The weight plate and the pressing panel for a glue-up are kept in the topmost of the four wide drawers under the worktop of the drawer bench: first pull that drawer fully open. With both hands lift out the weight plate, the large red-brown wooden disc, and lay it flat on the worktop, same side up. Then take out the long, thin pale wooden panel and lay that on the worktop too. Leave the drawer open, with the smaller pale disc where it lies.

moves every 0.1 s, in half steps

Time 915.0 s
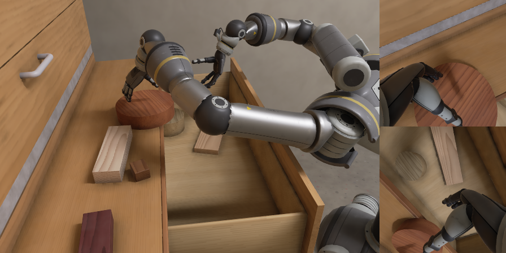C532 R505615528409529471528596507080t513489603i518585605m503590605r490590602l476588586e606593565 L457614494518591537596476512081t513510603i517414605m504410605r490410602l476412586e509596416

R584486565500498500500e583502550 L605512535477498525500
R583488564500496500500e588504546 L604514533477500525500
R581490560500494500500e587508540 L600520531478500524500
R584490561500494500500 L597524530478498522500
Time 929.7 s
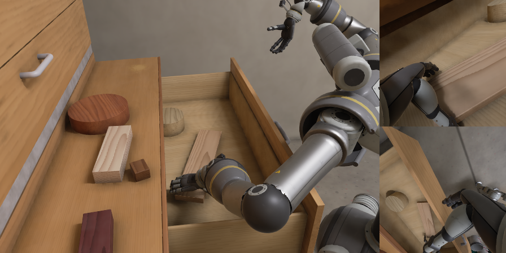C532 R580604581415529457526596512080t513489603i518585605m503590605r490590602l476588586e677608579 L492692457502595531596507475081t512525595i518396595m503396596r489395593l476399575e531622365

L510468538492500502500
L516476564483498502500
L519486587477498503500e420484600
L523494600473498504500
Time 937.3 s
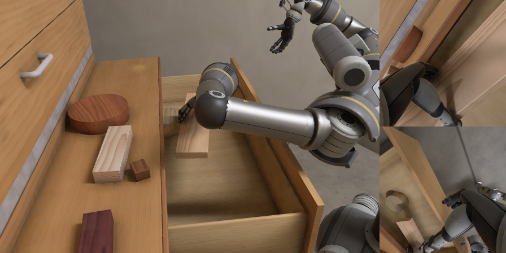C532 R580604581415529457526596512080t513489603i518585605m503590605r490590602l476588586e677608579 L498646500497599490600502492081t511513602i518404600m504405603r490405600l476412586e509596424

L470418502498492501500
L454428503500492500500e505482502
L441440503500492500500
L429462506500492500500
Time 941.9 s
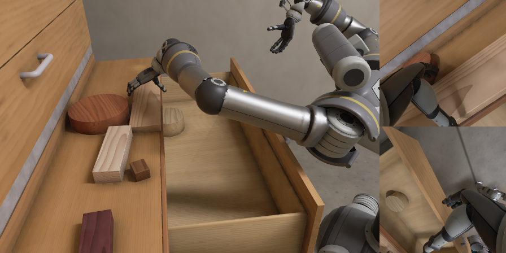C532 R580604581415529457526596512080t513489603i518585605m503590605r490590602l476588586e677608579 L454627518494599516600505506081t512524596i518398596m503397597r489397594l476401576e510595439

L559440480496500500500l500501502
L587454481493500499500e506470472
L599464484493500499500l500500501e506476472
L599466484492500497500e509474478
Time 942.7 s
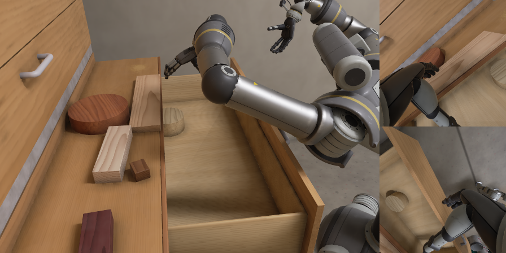C532 R580604581415529457526596512080t513489603i518585605m503590605r490590602l476588586e677608579 L491609510495600507600505506081t513523596i518398596m503397597r489397594l476402578e514583430

L530492496
hold
hold
hold
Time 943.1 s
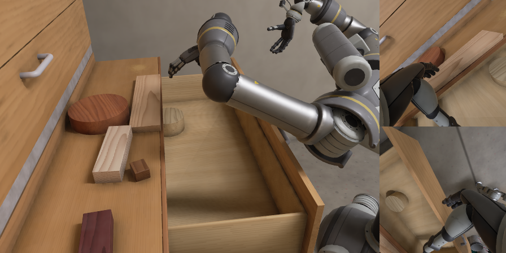C532 R580604581415529457526596512080t513489603i518585605m503590605r490590602l476588586e677608579 L494608510495600507600504506081t513523596i518398596m503397597r489397594l476402578e515582430

hold
hold
hold
hold
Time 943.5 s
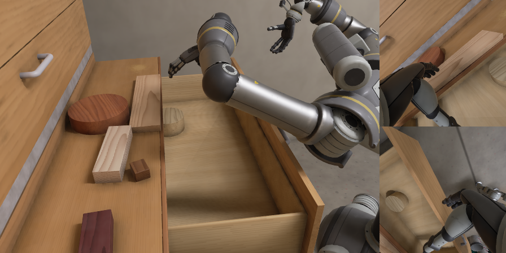C532 R580604581415529457526596512080t513489603i518585605m503590605r490590602l476588586e677608579 L494608510495600507600504506081t513523596i518398596m503397597r489397594l476402578e515582430

hold
hold
hold
hold
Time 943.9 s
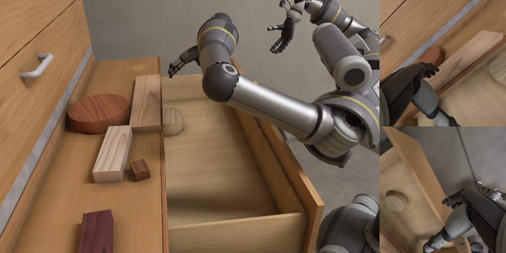C532 R580604581415529457526596512080t513489603i518585605m503590605r490590602l476588586e677608579 L494608510495600507600504506081t513523596i518398596m503397597r489397594l476402578e515582430

done
